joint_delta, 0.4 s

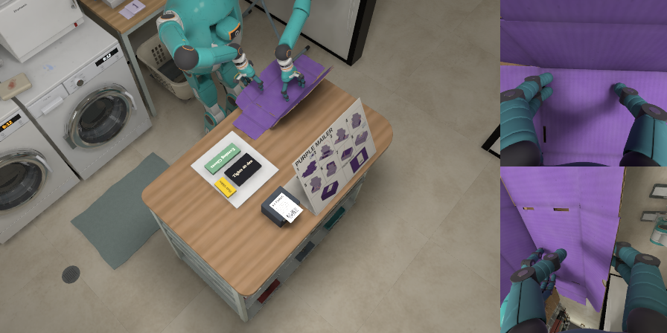R joints 114 54 -110 133 -116 51 108, 381 -72 938, 34 19 -92, -93 -4 -35, 54, tips 0 -34 146, 12 36 147, -12 38 147. L joints 98 37 -93 93 -105 69 -8, 522 48 902, 31 4 -95, 3 -100 -3, 92, tips 0 55 145, 12 -53 146, -12 -55 145. Torso joints 483. Base. Camera 1315 -1040 2575, -35 34 -87, 73 68 -4

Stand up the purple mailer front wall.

R513487510317786460217482t500501500i500493500m500488499 L491502495503492488500497t500500500i500500500m500505502 B500500500
